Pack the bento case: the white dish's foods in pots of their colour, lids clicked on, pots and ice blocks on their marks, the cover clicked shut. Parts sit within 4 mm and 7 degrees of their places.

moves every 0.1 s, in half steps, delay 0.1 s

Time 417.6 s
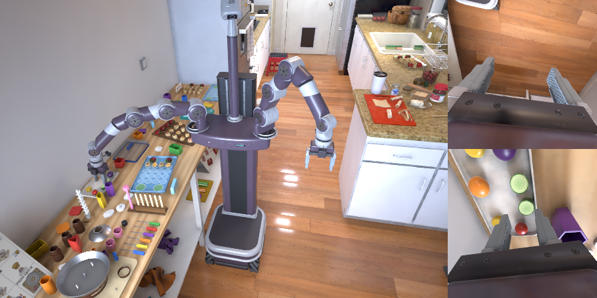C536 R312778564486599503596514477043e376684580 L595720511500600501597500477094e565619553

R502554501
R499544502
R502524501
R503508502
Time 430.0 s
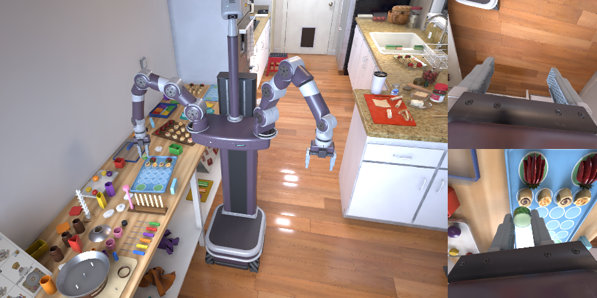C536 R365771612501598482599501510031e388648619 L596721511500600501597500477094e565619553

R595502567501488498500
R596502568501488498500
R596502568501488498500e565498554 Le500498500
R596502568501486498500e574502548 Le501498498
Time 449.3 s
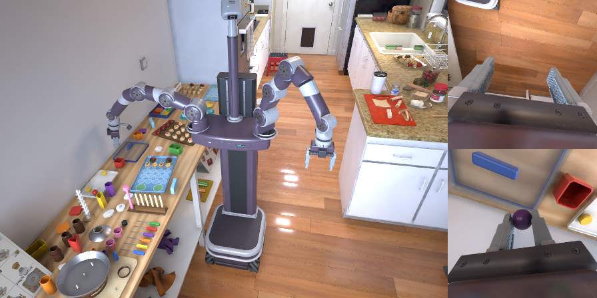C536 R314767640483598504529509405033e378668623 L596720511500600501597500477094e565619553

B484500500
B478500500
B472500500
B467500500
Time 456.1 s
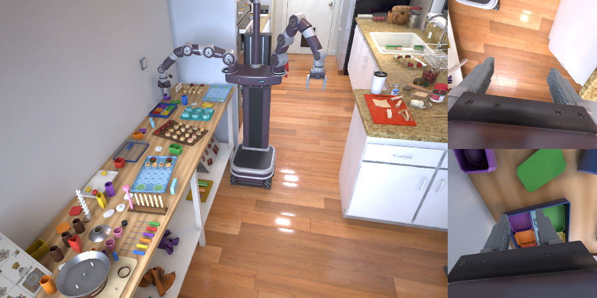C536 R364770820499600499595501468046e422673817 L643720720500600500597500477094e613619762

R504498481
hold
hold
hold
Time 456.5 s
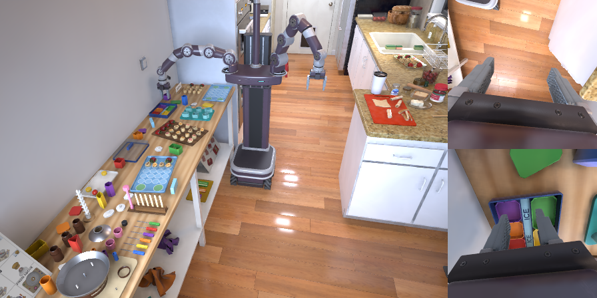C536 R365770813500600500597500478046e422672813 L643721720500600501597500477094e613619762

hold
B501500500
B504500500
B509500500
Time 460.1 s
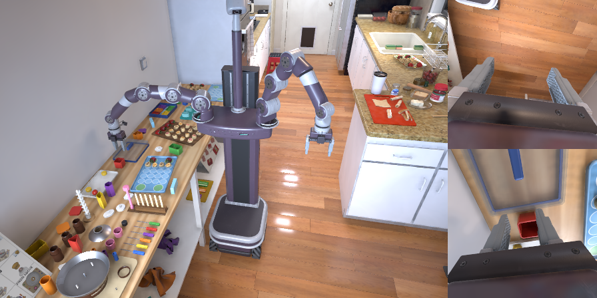C536 R322770627500600500597500477046e379672627 L600720534500600500597500477094e570619576

B564501500
B561501500
B558500500
B555500500
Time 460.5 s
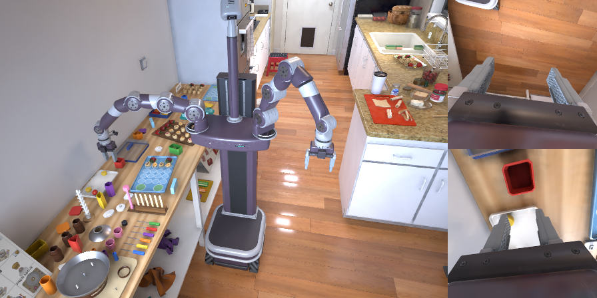C536 R316770600500600500597500477046e373672600 L594721506500600501597500477094e564619549

B551500500
B549500500
B545500500
B540500500
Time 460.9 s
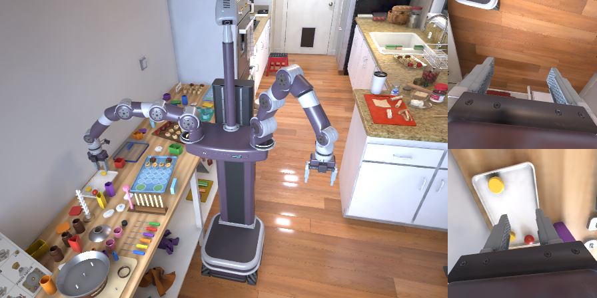C536 R311770578500600500597500477046e368672578 L589721484500600501597500477094e559619527

B536500500
B532500500
B528500500
B524500500
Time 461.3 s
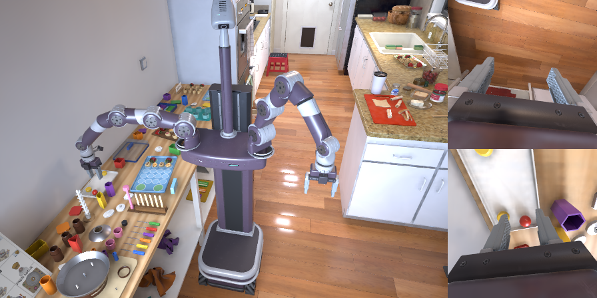C536 R308770564500600500597500477046e364672562 L586721470500600501597500477094e555619511

B520501500
B515501500
B510500500
hold
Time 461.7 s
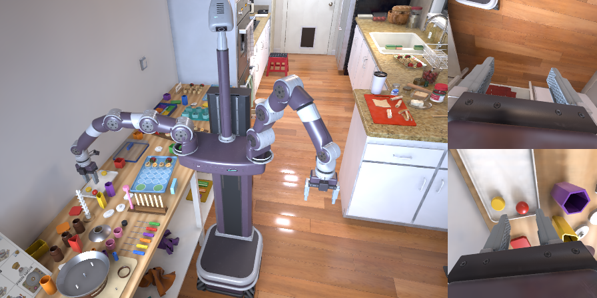C536 R306770553500600500597500477046e362672554 L583721460500600501597500477094e553619503

hold
hold
hold
hold
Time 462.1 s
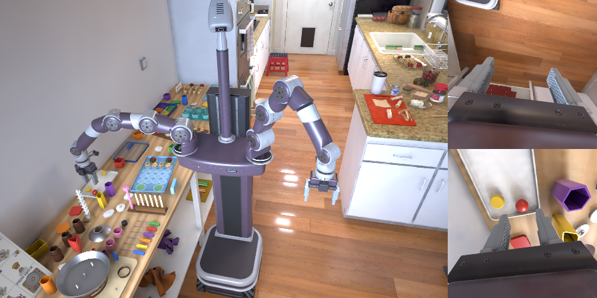C536 R305770553500600500597500477046e362672553 L583720459500600501597500477094e553619502

hold
R498534496
R497568493
R499576494
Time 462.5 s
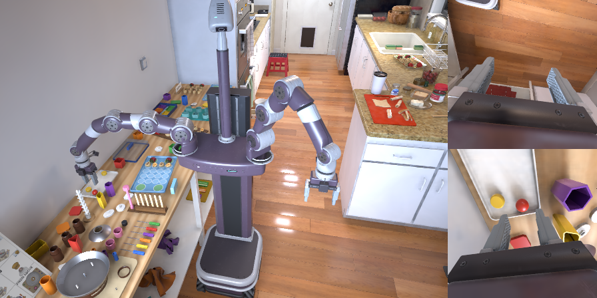C536 R305773552500600500597500477046e361675553 L583721459500600501597500477094e553619502

R498562499
R502542501501498503500
R504526501
R503512499
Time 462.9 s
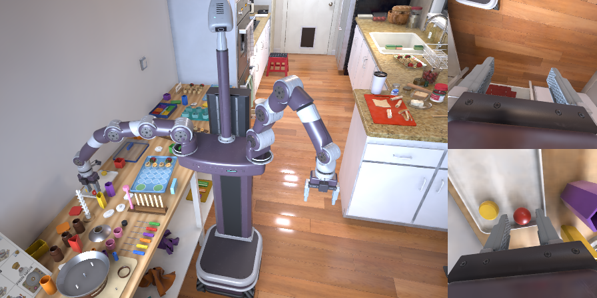C536 R305786552501600500597499477046e360687552 L583720459500600501597500477094e553619502

hold
hold
R502498501
R502498501500500500497
R502498501500500500496
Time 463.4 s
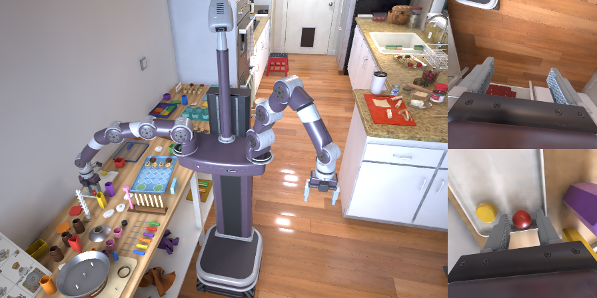C536 R305788551500600500598500478046e360688552 L583720459500600501597500477094e553619502

hold
R502498501500500500497
hold
R502498501500500500497
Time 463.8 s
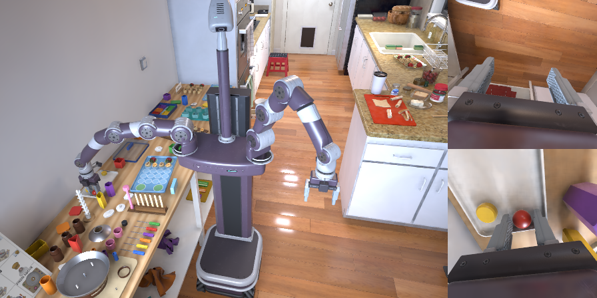C536 R305788552500600500598500478039e360688552 L583720459500600501597500477094e553619502

hold
R503496499500500500497
hold
R502498501500500500497
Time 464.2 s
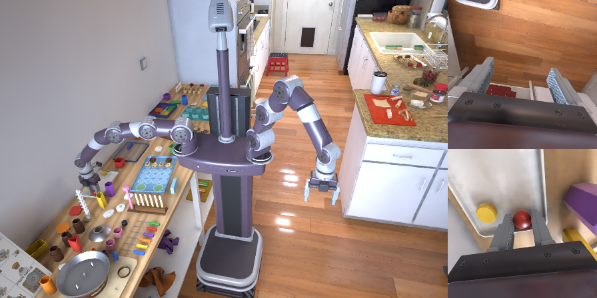C536 R305788552500600500598500478033e360688552 L583720459500600501597500477094e553619502

hold
R502498501500500500497
hold
hold
R502494501
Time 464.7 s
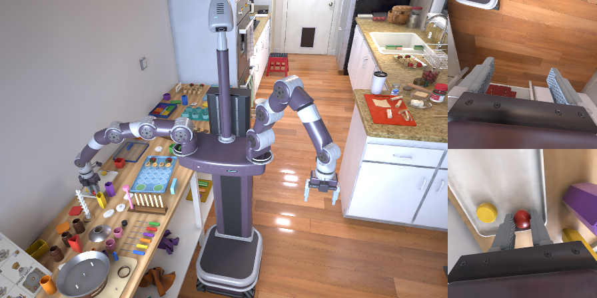C536 R305788552500600500598500478029e360688552 L583721459500600501597500477094e553619502

R502464501
R504434505
R511424534
R520434567
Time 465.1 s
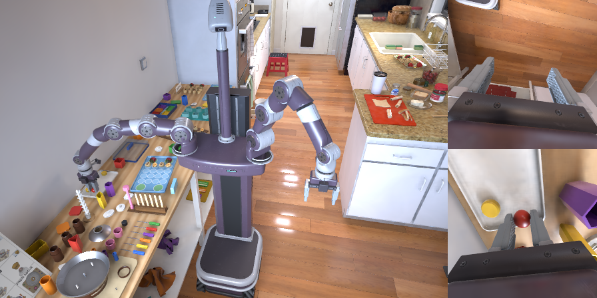C536 R305784552500600500598500478029e361682552 L583720459500600501597500477094e553619502

R526456590
R528478601
R528492604
R528496604
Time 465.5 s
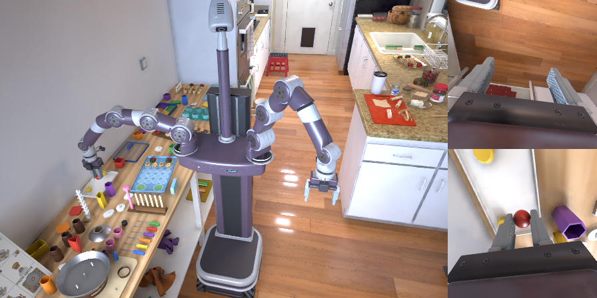C536 R309772569500600500598500478029e363671562 L583721459500600501597500477094e553619502

R529498602501502498500
R529498602
R531498604
R531498604
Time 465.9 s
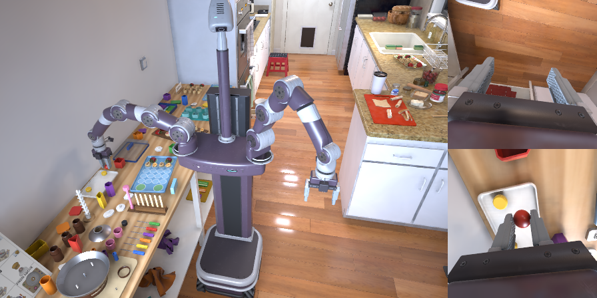C536 R315772591500600500597500477029e366671576 L583720459500600500597500477094e553619502

R529498602
R528498594
R517496560
hold
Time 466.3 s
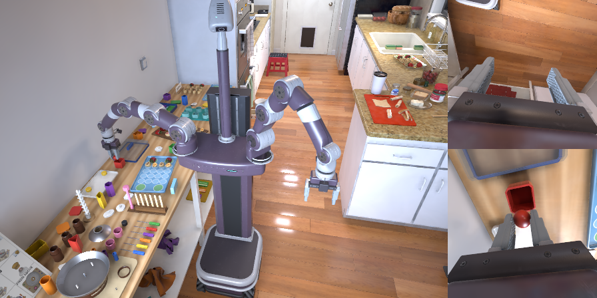C536 R320772613500600499597500477029e370674588 L583720460500600500597500477094e553619502

hold
hold
R501498498
hold
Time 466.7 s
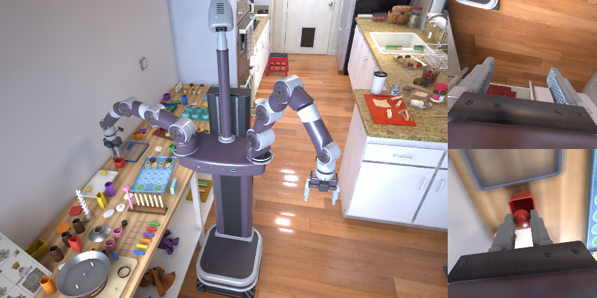C536 R321772616500600500597500477029e371674589 L583720459500600500597500477094e553619502

R501510498
R503532495
R503540495
R501528496
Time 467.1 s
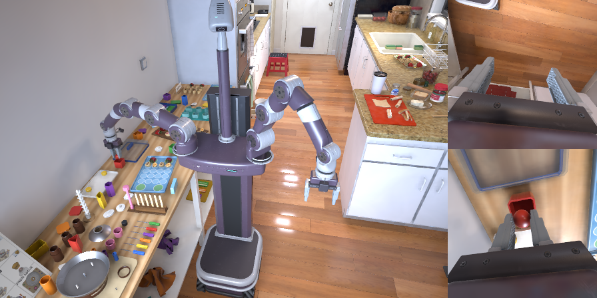C536 R321775616500600500597500477029e371677589 L583720460500600500597500477094e553619502

R501512498
R500502500
hold
R501498498
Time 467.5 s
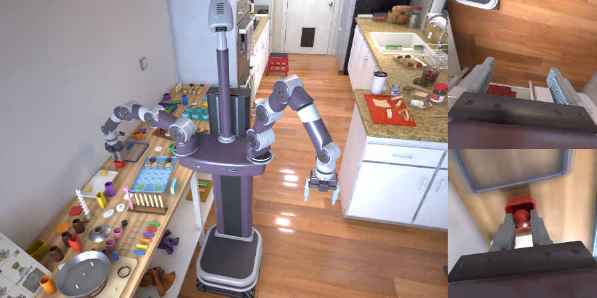C536 R321779615500600500597500477029e370680589 L583720460500600500597500477094e553619502

hold
R501498498500498500514
hold
hold
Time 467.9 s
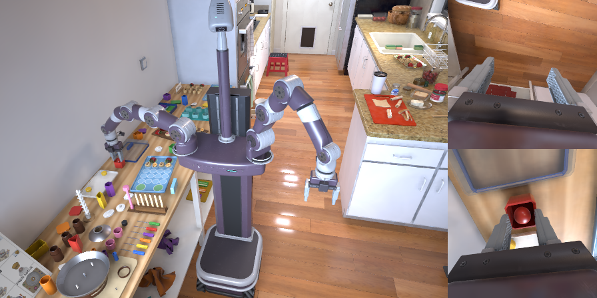C536 R321779615500600500598500478043e370680589 L583720460500600500597500477094e553619502

hold
R492482490498500503500
R478454473493500510500
R465436459491500513500
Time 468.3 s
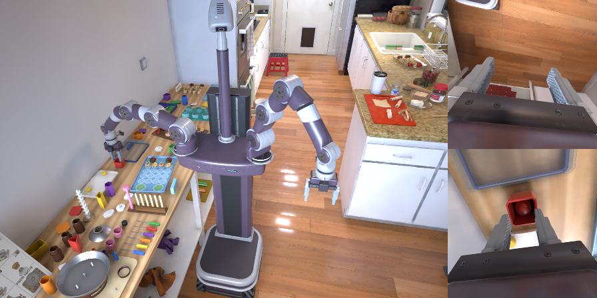C536 R320777614498600499598501478043e370679589 L583720460500600500597500477094e553619502

R462432452488498514500
R459456450488498514500
R456502448488498514500
R456540448489500512500
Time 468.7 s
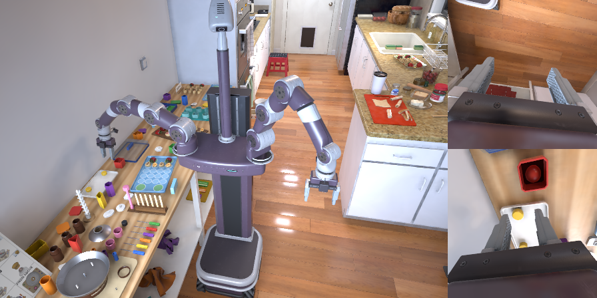C536 R312766605490599492597509478043e370670585 L583721459500600500597500477094e553619502

R456558451493500510500
R467548463495500507500
R485524480
hold
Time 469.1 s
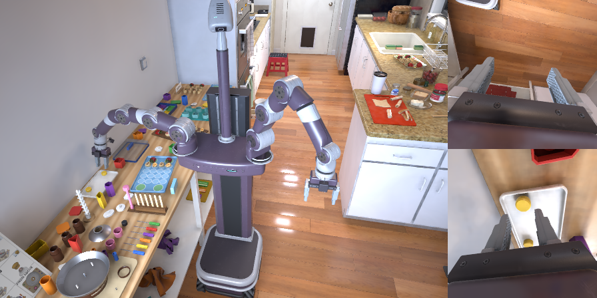C536 R303777595483598486597513478043e366680582 L583720459500600500597500477094e553619502

hold
hold
R501530503499500502500
R499558504
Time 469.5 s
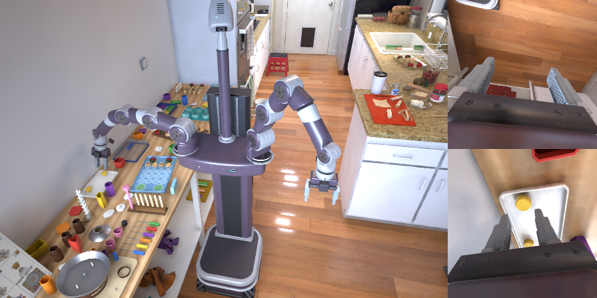C536 R303777594483597486597514478043e366681582 L583720459500600500597500477094e553619502

R501556503
R499534502
R500514500
R503502499
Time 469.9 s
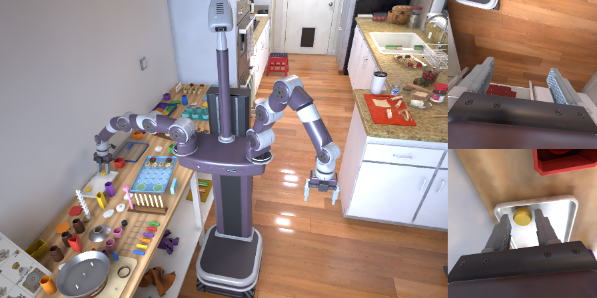C536 R303788595483597485597514478043e366692582 L583720460500600500597500477094e553619502

R503498499
hold
R501498498502500501497
R501498498502500501496
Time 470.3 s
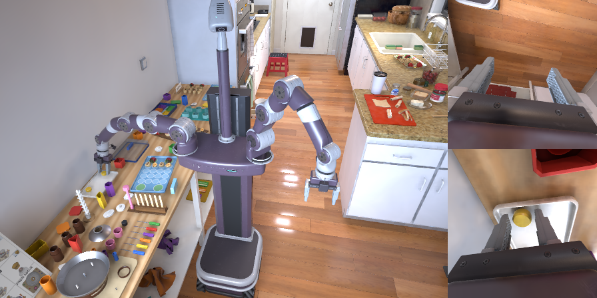C536 R303788595482597486596514478042e366692582 L583720459500600500597500477094e553619502

R501498498500500500497
hold
R502498501500500500497
hold
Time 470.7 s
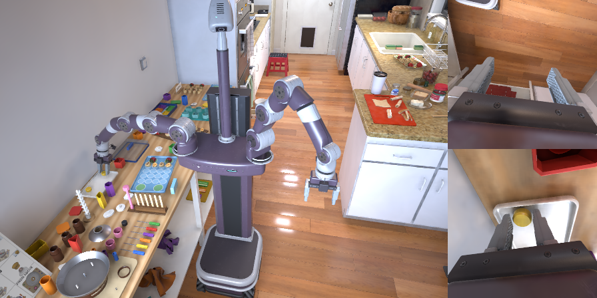C536 R303788595482597486596514478037e366692582 L583720459500600500597500477094e553619502

R503498499500500500497
hold
R501492498
R501464498500500500497
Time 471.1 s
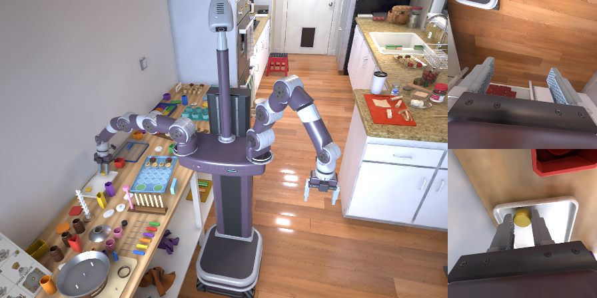C536 R303788595482597486596514478032e366692582 L583720459500600500597500477094e553619502

R500434493
R495422465
R490430430
R483452404
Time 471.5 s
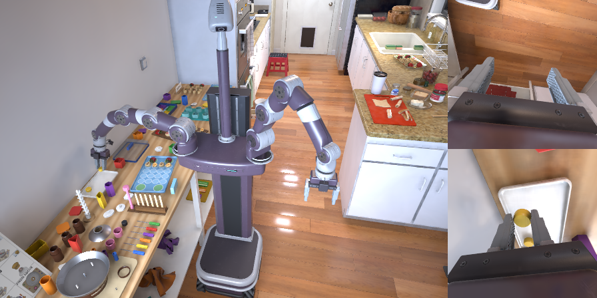C536 R302776590482597486596515478031e366681580 L583720460500600500597500477094e553619502

R480476392
R479490389
R479496389
R479498389
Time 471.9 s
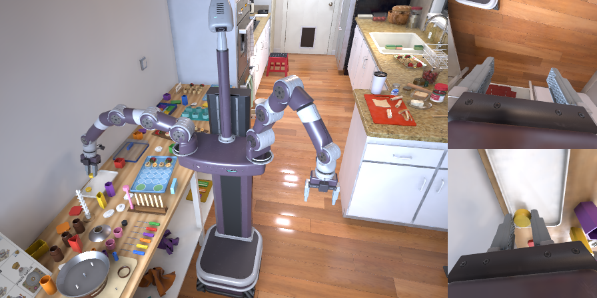C536 R298771567482598487596514478031e364674568 L583720459500600501597500477094e553619502

R479498389499500502500
R479498389
R479498389
R478498390
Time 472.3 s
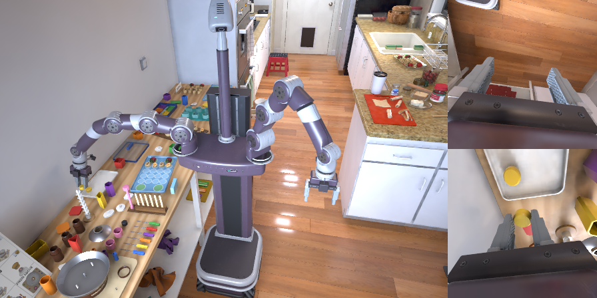C536 R293771543482598487596515478031e362676554 L583720459500600501597500477094e553619502

R482498398
R490496437
R497496479
R502498501
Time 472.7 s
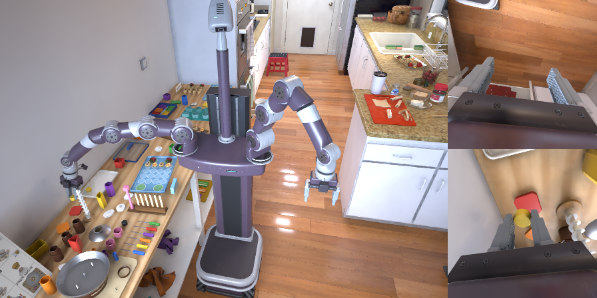C536 R290771526482598487596515478031e361682542 L583721459500600501597500477094e553619502

R502496504497500501500
hold
R502498501
hold
